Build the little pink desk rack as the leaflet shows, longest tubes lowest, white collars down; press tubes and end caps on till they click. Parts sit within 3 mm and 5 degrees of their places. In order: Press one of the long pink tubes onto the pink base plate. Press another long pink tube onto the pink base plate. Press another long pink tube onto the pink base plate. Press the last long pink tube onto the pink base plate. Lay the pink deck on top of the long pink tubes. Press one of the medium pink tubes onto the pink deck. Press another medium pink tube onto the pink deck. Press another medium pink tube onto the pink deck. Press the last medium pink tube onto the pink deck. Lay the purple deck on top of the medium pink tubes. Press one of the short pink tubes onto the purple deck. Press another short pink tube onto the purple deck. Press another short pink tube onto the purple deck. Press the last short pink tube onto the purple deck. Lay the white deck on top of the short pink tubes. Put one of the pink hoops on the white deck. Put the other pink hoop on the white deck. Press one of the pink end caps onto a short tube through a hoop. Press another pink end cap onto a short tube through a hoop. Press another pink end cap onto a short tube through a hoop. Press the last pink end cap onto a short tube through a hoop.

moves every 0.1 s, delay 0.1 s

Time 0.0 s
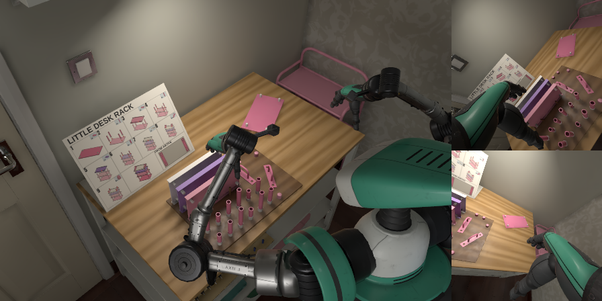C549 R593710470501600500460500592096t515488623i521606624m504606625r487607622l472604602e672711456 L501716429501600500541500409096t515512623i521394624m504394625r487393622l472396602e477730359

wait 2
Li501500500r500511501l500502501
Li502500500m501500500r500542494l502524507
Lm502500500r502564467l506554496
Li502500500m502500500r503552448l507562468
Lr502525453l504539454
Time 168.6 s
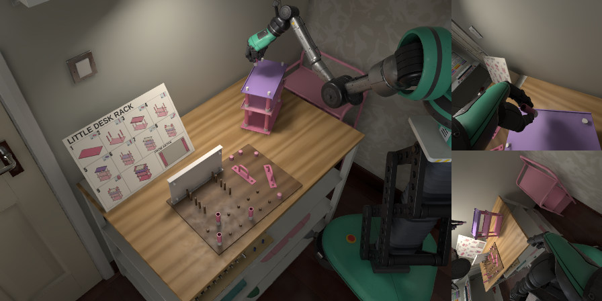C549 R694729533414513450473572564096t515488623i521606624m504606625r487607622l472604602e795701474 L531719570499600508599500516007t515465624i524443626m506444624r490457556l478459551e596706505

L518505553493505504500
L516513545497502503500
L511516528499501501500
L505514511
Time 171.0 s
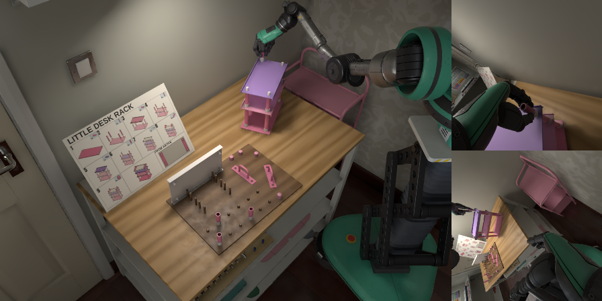C549 R694729533414512450473572564096t515488623i521606624m504606625r487607622l472604602e795701474 L538731591494600499599506510007t515465624i525443625m506444625r490457556l478459551e600698515

L500487500
L500493499
hold
hold
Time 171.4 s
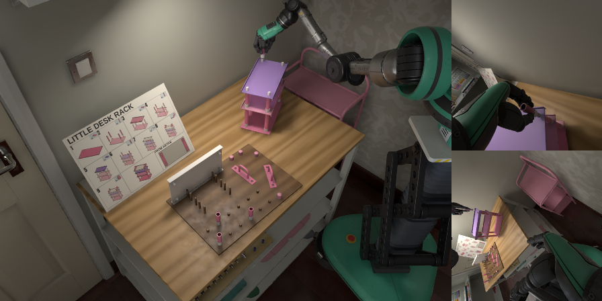C549 R694729533414512450473572564096t515488623i521606624m504606625r487607622l472604602e795701474 L538727591494600499599506510007t515465624i525443625m506444625r490457556l478459551e600697515

hold
L500499500
hold
hold
L500502499504500500500
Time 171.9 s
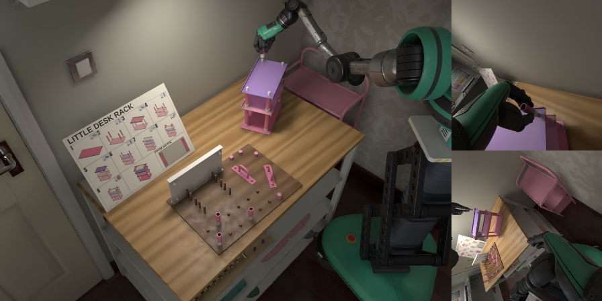C549 R694729533414512450473572564096t515488623i521606624m504606625r487607622l472604602e795701474 L538727591494600499599506510007t515465624i525443625m506444625r490457556l478459551e600697516

L500503498508500500500
L500505498
L500504499
L501507500i497510496
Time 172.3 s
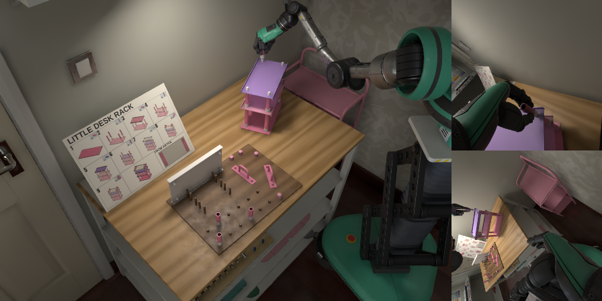C549 R694729533414513450473572564096t515488623i521606624m504606625r487607622l472604602e795701474 L538729590494600506599505510007t515465624i525443625m506444625r490457556l478459551e600701513

L501509500
L500507500
hold
hold
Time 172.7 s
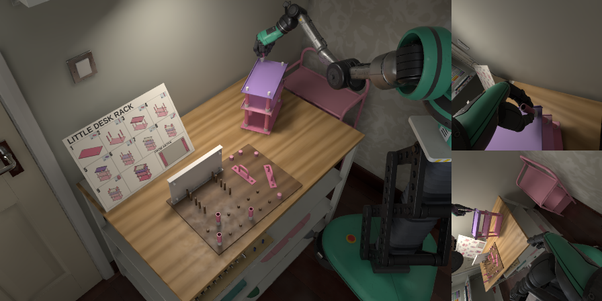C549 R694729533414512450473572564096t515488623i521606624m504606625r487607622l472604602e795701474 L538732591494600506599505510007t515465624i524443625m506444625r490457556l478459551e600702512

hold
L500505500t504480492i497514494m500507496
L500510500t505474489i497516493m500510495
L500514500
